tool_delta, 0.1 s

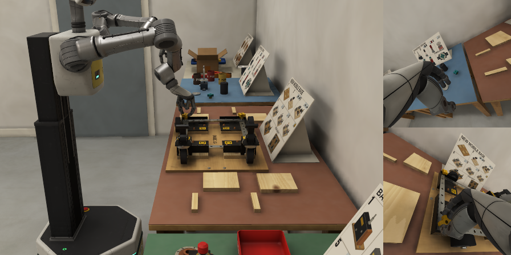R -38 603 1974, 1 100 0, 93 -1 -38, 21, tips 15 30 134, 26 69 136, 7 66 136, -11 46 60. L -144 434 2431, 5 100 1, -95 5 -32, 46, tips 13 -20 134, 25 -81 135, 7 -82 135, -11 -44 71. Base. Camera 1508, -1 33 95, 100 2 0

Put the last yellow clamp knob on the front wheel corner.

R499501503500500515485t495515496i498489497m500496499r500500500 L500500500500500500501t500500500m500500500r500500499 B500500500
